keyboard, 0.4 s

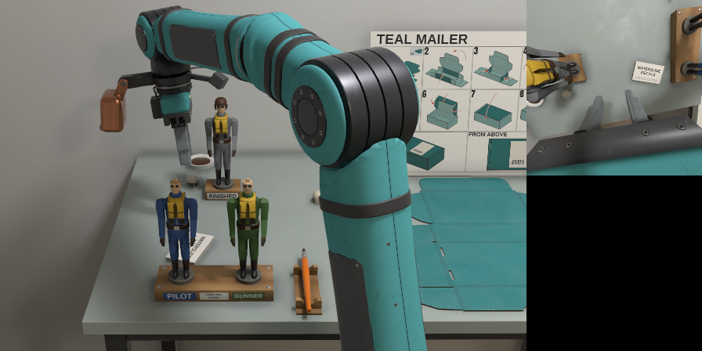R -143 584 1201, 12 99 -12, 7 -13 -99, 39. Base. Camera 718, 0 46 89, 100 0 0

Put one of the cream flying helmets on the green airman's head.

> a2 f42 w76 i2 e28 l7
